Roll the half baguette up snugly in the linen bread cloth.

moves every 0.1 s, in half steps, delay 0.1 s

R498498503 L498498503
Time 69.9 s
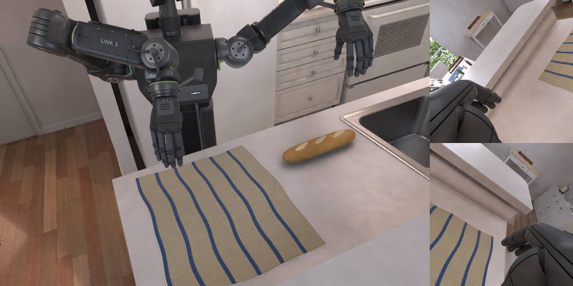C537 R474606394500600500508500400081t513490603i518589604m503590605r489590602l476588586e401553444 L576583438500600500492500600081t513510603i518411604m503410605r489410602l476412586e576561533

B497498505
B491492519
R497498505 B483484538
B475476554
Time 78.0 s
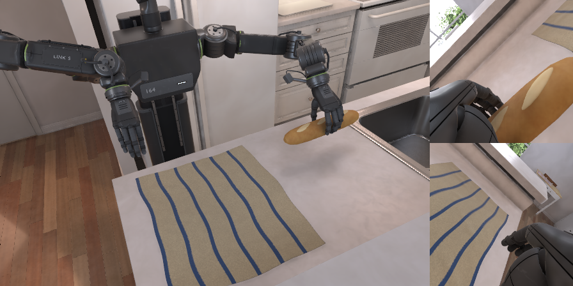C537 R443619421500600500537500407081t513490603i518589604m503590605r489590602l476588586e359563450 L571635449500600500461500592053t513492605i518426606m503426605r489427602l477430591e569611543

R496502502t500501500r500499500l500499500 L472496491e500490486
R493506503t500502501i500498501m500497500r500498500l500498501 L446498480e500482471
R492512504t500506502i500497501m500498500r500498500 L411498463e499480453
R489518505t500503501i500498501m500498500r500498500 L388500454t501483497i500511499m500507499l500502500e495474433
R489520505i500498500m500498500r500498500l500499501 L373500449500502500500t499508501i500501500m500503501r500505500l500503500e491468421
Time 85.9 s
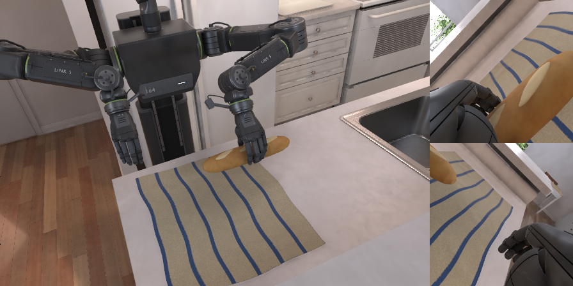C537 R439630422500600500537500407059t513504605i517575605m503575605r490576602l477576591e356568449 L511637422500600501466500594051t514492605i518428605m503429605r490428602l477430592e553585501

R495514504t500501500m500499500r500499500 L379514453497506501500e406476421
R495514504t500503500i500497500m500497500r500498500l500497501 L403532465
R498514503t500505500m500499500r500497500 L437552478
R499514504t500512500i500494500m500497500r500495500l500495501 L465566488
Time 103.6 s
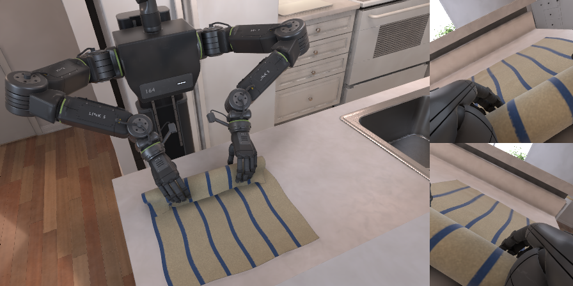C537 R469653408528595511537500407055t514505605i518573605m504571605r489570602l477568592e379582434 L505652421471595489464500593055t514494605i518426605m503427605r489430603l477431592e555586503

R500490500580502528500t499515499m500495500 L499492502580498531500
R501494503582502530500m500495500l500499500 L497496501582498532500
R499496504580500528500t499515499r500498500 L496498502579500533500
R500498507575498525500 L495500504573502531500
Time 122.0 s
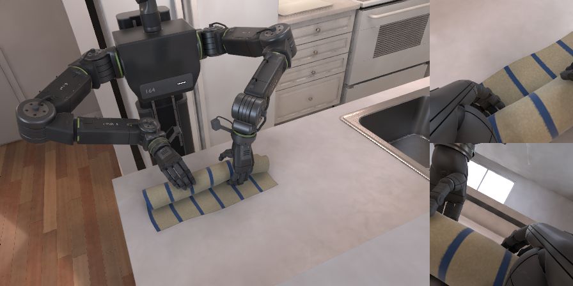C537 R473651414547581464531447421058t515506604i518576605m504576605r489576602l477574591e375604432 L500648420453581536468446578064t513499605i518422606m503422606r489422603l477423591e544585491

R503496495569500526500t498514499m500493499 L482486541397504463500l500497499
R503496495569500526500 L478494543397506463500
R505496493569500526500r500498500 L477502540394506463500
R504498491571500527500i500490500m500494500r500498500l500497500 L479508534390504463500
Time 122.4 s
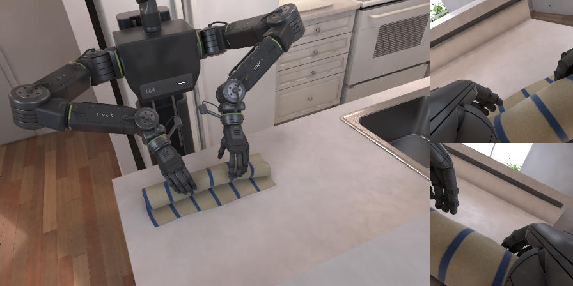C537 R473651413534594497536484408058t516506604i518576605m503576605r490575602l477573591e377593432 L499646423474596487463503593076t512505605i518416606m503416605r490416603l477417588e551578501

R504498491574500527500m500494500r500498500 L481512524396504467500
R506500492574500527500r500498500e534490497 L485518514407502472500m500501501l499500500e510644492
R506500495572500526500m500494500r500498500e563508490 L492522504433500481500t500498500m500502500r500501500e504626498
R506500495572500526500t498516499i500491500e571520488 L499524497457498488500t500500499l500501501e502598501
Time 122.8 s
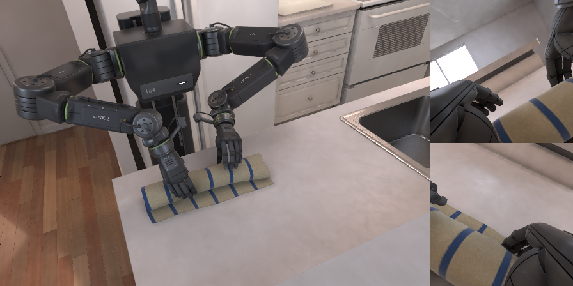C537 R473651413520592533534525410058t516505604i518575605m503575605r490574602l477571591e383588432 L497648426491578438471557577076t513505605i518416606m503416605r490416603l477418589e556595502

R507500497566500524500r500498500 L503520492t500496500i500504500m500504500r500504500l500502501e499566504
R504500501557498520500 L506516492t500495500i500505500m500504501r500505500l500502501e501540506
R503500502543498515500e558516497 L505510493t500490500i500510499m500509500r500510500l500507502e502524504
R501500503530498509500t499515499i500492500m500495500r500498500l500498500 Lt500489500i500510500m500512500r500511500l500511502e502512504
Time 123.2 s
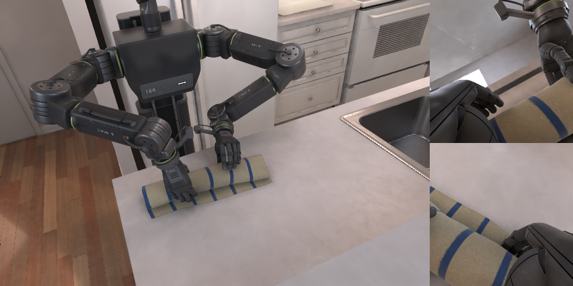C537 R474651412508574567528563428053t515508605i518573605m503573605r490572602l477570591e395592430 L497651424495566425475572565066t513500605i518421606m503421605r490421602l477420590e556609502

R500498500518500505500t498512499i500493500r500499500l500499500e533494501 L501502498502500501500t500489500i500510500m500512500r500511500l500510501
R501496498t498505500i500496500m500497500r500500501l500502501 L500498500508500503500t500488500i500511500m500511500r500511500e504506508
R502488497496500499500t497494500i500504500m500504500r500507500l500509499 L500498500517500507500t500494500i500501500m500501500r500505500
R503480492483500493500t498497500i500499500m500499500r500501500l500505500 L501498498529500510500t500488500i500503500m501501499r500501499
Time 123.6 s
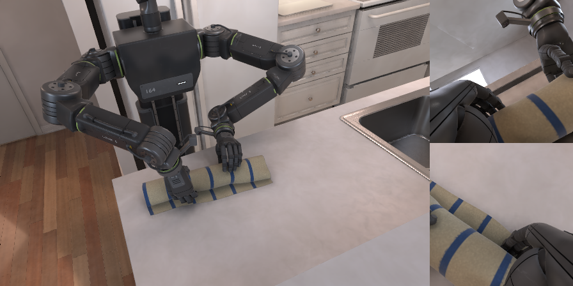C537 R474651412505567574526571435052t515508605i517573605m503573605r490571602l477570592e399591430 L498651424495567426474571566055t513497604i518430606m503429606r489429603l477430591e556609503

R500472493457500485500t498492500i500505500m500505500r500506500l500506499 L503498495543500515500t500482499i500505499m501503499r500502499
R496466499432500475500t500490500i500511500m500509500r500509500l500508497e432434514 L502496494556500521500r500502499e504442498
R491468513411500467500e414420523 L502496494563500524500r500502500l500503501
R489474526400500462500i500505500e416426527 L501496496569500526500
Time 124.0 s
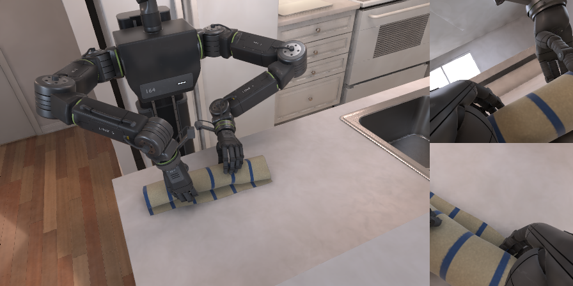C537 R474648410509578561529557423066t512500605i517579605m503578605r490579603l477579590e394586431 L498651423490579440470555578055t514495604i518428605m503427605r490428602l477429591e557605504

R487484540397498458500 L502498494571500527500r500502500
R488492545397494458500i500498500 L502498494571498527500t499485499i500509500l500502500
R491500545397494456500 L503500492570498529500
R494508540393496455500e474598482 L501504491570498529500
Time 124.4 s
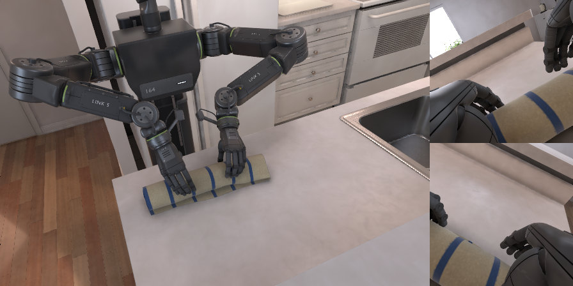C537 R472646413526596511535502406076t513495605i517584605m503583605r490584602l477584588e381578435 L498650423478593472465519592055t515494604i518427605m504426605r490427602l477429591e556593503

R497512532396496453500e489622480 L501506491573500528500i499509500l499502501
R500516524409498456500e499638484 L501508491574500530500l499503501
R503520514431498467500t500501500i500498500m500499500r500499500l500499500e499634494 L500510493574500530500l500502500
R503524499454500478500t500506501i500496501m500498500e496604499 L499510494573500528500r500502500l500501500
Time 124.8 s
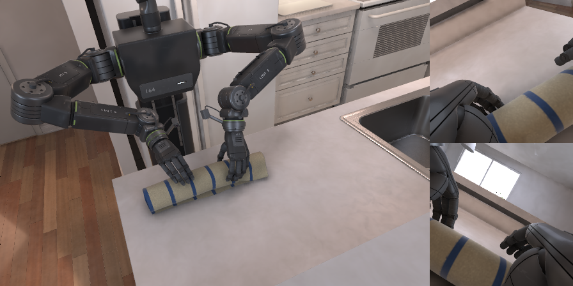C537 R472647416547580463532445423076t513495605i517583605m503583605r490584602l477584588e378594432 L499650422464593507464479591055t516495604i518427605m504427605r490427602l477430592e552587499

R504522491t500503500i500496500m500495500r500496500l500498501e498570503 L498510496568502528500
R502518487489502495500t499500500i500499500m500499500r500496500l500498501e495544504 L498510499561502525500r500502500l500501500
Rt500504500i500498500m500499500r500493500l500495503e495530504 L497508501548502521500e455530452
Rt500502499i500497500m500496500r500497500l500501500 L496508502536502515500r500502500e461514466
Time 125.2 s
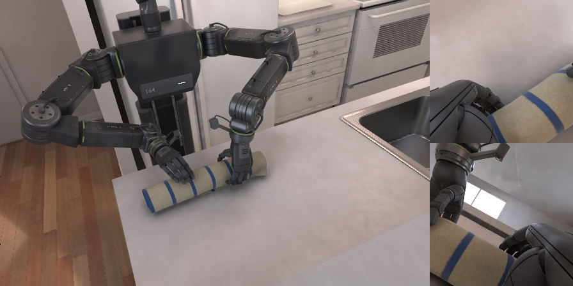C537 R473650415554566448526428435068t513499605i517579605m503580605r490580602l477581589e377608432 L499650422450575542471439574055t516496604i518429605m504428605r490429602l477432592e544592489

R499504497t500506499i500491500m500490500r500493500l500498501 L496506502523502509500t498484499i500507500l500499500e470504477
R501500498506500502500t499509499i500489500m500488500r500489500l500494502 L499504502t498490500i500503500m500502500r500499500l500497501
R501498498514500505500t500511500i500489500m500488500r500488500l500488502e493498503 L500500500506500502500t497499500i500496500m500496500r500494500l499491499e485496490
R501498498525500510500t500508500i500493500m500492500r500493500l500491501 L502494497t497505500i500491500m500492500r500490500l499488497e486488493
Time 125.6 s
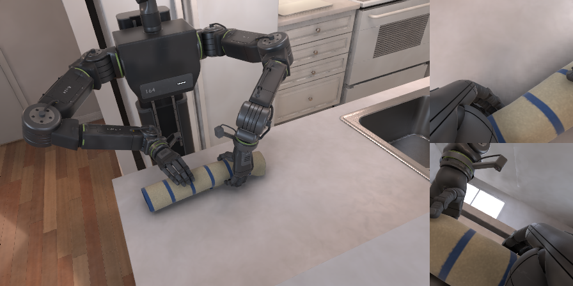C537 R473651414554566449525429435056t513504604i517573605m503573605r490573602l477578591e377609432 L498651422446567551475429566055t515496604i518429605m504428605r490429602l477431592e541592486

R501498498537500516500t500507500i500499500m500499500r500497500 L506488492498500499500t497502500i500494500m500494500r500495500l500493498e486482493
R502500497550500520500t499513500i500496500m500498500 L511478488493500495500t498507500i500492500m500492500r500493500l500493498e491482496
R503498495557500523500t499517499i500494500m500497499r500497500 L516464487486500493500t500508499i500494500m500491500r500493500l500494497e503478507
R502498494563500524500 L520452492475500490500t500507500i500494500m500493500r500493500e518466522
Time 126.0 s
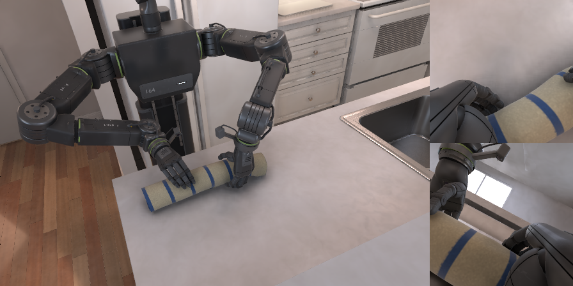C537 R473651414549578461530442424055t514505605i517572605m503572606r489570602l477570592e375605432 L499649420446567551474429566067t512500604i518421605m504421605r490421602l477420590e539589485

R503498495565500525500r500498500l500498500 L523444501463500487500i500496500r500496500
R503500495565500525500t498514499 L523440513455500484500r500498500
R503500495565500525500i500491500 L521440526450500480500
R503500495565500525500m501494500r500498500 L517440536449500479500
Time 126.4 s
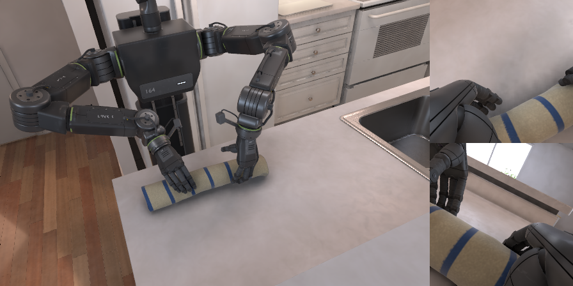C537 R473651413538592490535475410053t516508605i517573606m503573605r489571603l477569591e376595432 L503642419451578539470443576081t512507604i518414605m504414605r490414602l477418589e544583491

R505502493565500525500 L514440546448500481500
R505502493565500525500 L511442554449500482500e542446590
R505504493562500523500 L508442559451502483500
R503504495556500521500 L503444563454502483500
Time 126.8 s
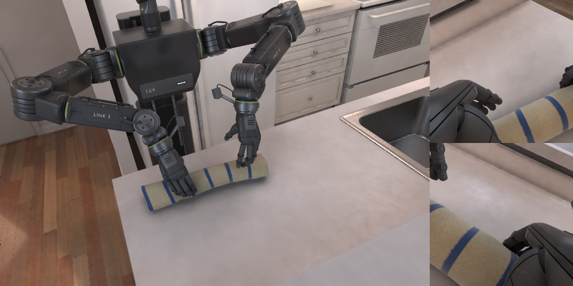C537 R473652413525594523536513408053t515507605i517573606m503572606r489571603l477568591e381588432 L506633424461591515465470589081t512507604i518414605m504414605r490414602l477417589e552574504

R502502497546500517500m500495499e542508492 L501448559460502484500
R502502501534500511500 L496458548469500488500
R501500503522500508500 L496472534478500492500
hold
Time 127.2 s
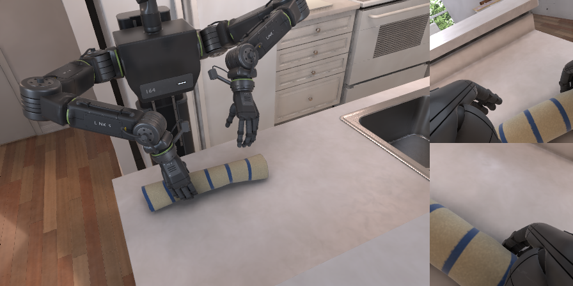C537 R474652413515586548533541415053t514507605i517572606m503572605r489571603l477568591e387589431 L507625432469595493464495593081t512507604i518414605m504414605r490414602l477417589e556568517

R499500502
hold
hold
hold
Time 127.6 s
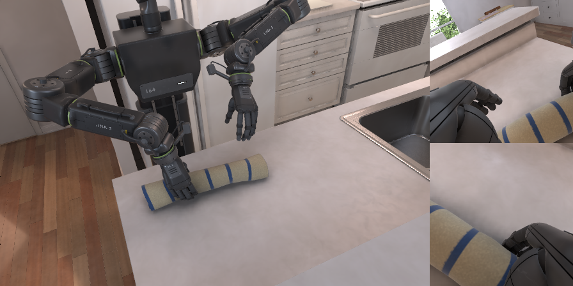C537 R474652413514584552532546417053t514507605i517572606m503572605r489571603l477568592e388589431 L506623434471595488463500593081t512507604i518414605m504414605r490414602l477417589e557568520

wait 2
R499500502t499513499i500493500m500496500l499501500
R500496500t499506500i501497500m500499500r500502500l499504501
R499492497t498495500i501506500m500506500r500508500l500509499
R501484496t498497500i501503500m500503500r500505500l500506499
R497474493496500499500t498491500i500508500m500508500r500508499l501507498
R490462493489500495500t500488499i500508500m500511500r500510499l500508497
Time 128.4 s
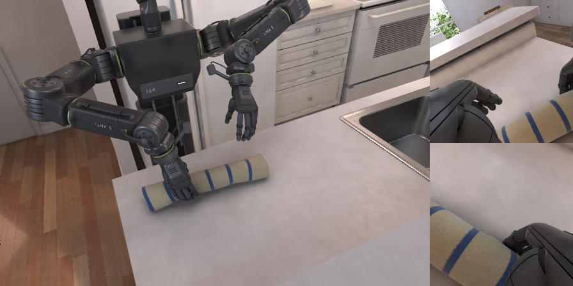C537 R474650412514584552532546417060t513504605i518576606m503576605r489576603l477576591e388589431 L506623434471595488463500593081t512507604i518414605m504414605r490414602l477417589e557568520

R479450495477500491500i500508500l500507497
R467436502467500487500i500505500l499505497e441460518
R458412505461500485500t500498500m500501500e429450526 L498498503
R453392511458500483500l499504498e418446534
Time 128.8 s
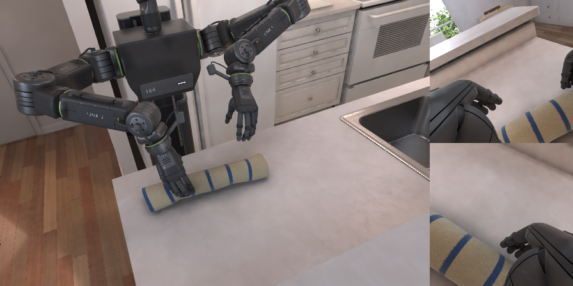C537 R470641411519590538534531411081t513492604i518585606m503586605r489586602l477582589e380583433 L506623434471595488463500593081t512507604i518414605m504414605r490414602l477417589e558568520

R448396522458500483500
R446414533460500484500
R451442536466498486500
R461462532475498490500
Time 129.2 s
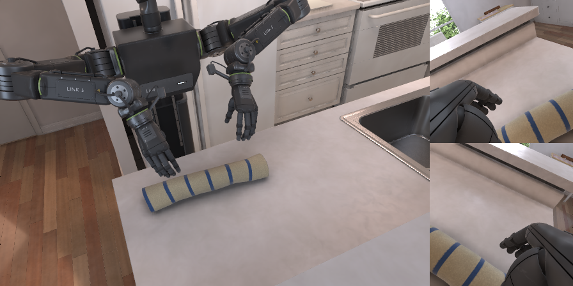C537 R463628413526594520536509407081t513492604i518584606m503586606r489586602l477584588e370577438 L506623434471595488463500593081t512507604i518414605m504414605r490414602l477417589e558568520

R476480520485498494500
hold
hold
hold
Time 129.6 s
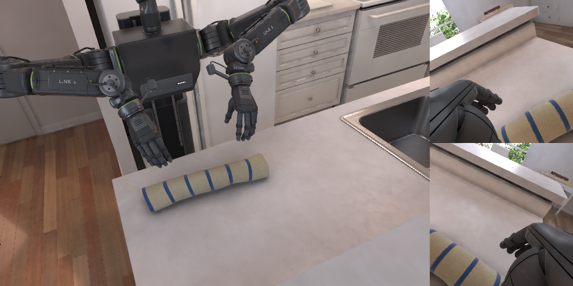C537 R460624416530595511537500407081t513492604i518584606m503586606r489586602l477584588e362577441 L506623434471595488463500593081t512507604i518414605m504414605r490414602l477417589e558568520

hold
hold
hold
hold
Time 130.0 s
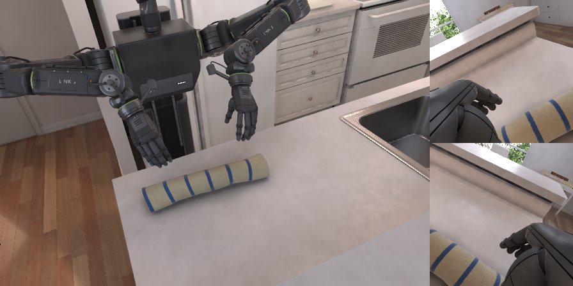C537 R460624416530595511537500407081t513492604i518584606m503586606r489586602l477584588e362577441 L506623434471595488463500593081t512507604i518414605m504414605r490414602l477417589e557568520

hold
hold
hold
